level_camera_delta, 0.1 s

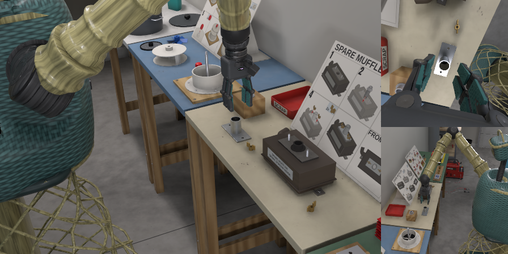R 94 693 1322, 1 100 0, -93 1 -37, 50. Base. Camera 812, -4 50 86, 100 7 0

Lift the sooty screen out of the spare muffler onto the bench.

R524477465500500500505 B500500500
